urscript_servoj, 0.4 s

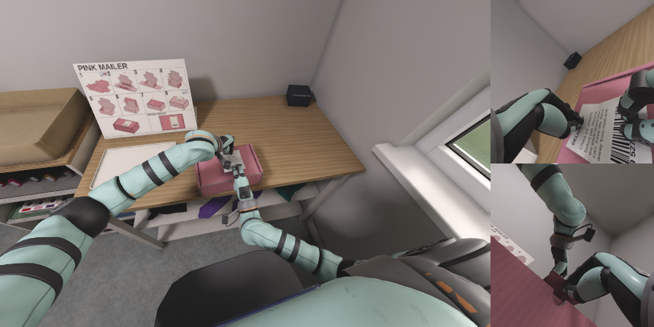R joints 4 17 -45 106 55 62 -86, 441 -91 900, 97 1 -25, 25 -7 97, 0, tips 12 34 103, 15 41 105, 3 42 104. L joints 62 19 -58 87 49 -65 52, 532 -94 887, 16 -13 -98, -73 65 -21, 0, tips 11 -37 102, 19 -37 104, 3 -41 104. Torso joints 251. Base. Camera 126 -22 1368, 56 -19 -80, -28 -96 3
servoj([0.0630, 0.2981, -0.7884, 1.8473, 0.9631, 1.0904, -1.5056]) # right
rq_move(255) # right
set_thumb([0.012, 0.034, 0.103]) # right
set_index([0.015, 0.041, 0.105]) # right
set_middle([0.003, 0.042, 0.104]) # right
servoj([1.0871, 0.3369, -1.0050, 1.5211, 0.8465, -1.1287, 0.9118]) # left
rq_move(255) # left
set_thumb([0.011, -0.037, 0.102]) # left
set_index([0.019, -0.037, 0.104]) # left
set_middle([0.003, -0.041, 0.104]) # left
set_torso([0.251])
set_base([0.000, 0.000, 0.0000])

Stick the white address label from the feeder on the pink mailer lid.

servoj([0.0599, 0.2998, -0.7865, 1.8571, 0.9678, 1.0864, -1.5102]) # right
set_thumb([0.012, 0.033, 0.103]) # right
set_index([0.016, 0.042, 0.105]) # right
set_middle([0.003, 0.044, 0.104]) # right
servoj([1.0835, 0.3345, -1.0082, 1.5122, 0.8395, -1.1192, 0.9072]) # left
rq_move(254) # left
set_thumb([0.014, -0.049, 0.097]) # left
set_index([0.017, -0.033, 0.101]) # left
set_middle([0.004, -0.036, 0.102]) # left
set_base([0.000, 0.000, -0.0003])
